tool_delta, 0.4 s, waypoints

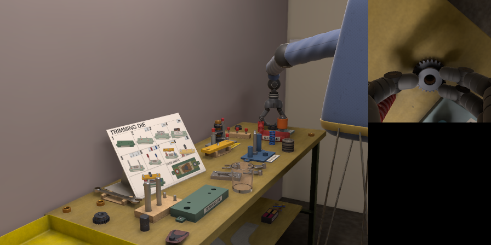R 537 553 2324, 0 100 1, 100 0 -1, 30, tips 0 -28 158, 15 24 159, -15 24 159. Base. Camera 573, -1 22 98, 100 3 0

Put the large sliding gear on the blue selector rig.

R499500466500500501485t500503499i500498500m500497500
